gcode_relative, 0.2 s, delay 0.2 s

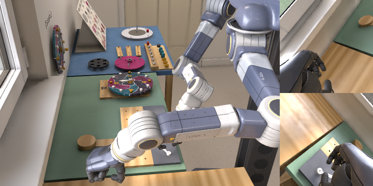R 299 257 30, 1 -1 -100, 91 41 0, 12, tips 17 28 107, 18 66 108, 6 43 74, -10 41 66, -21 39 60. L 476 514 141, 0 0 -100, -95 30 0, 12, tips 17 -28 106, 17 -66 108, 6 -43 74, -10 -40 66, -21 -39 59. Base. Camera 358 1080 760, 4 -85 -52, -100 -5 -1

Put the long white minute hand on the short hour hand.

T2 G91 G1 X0.0 Y0.0 Z0.0 A0.0 B0.0 C0.0 S12.3
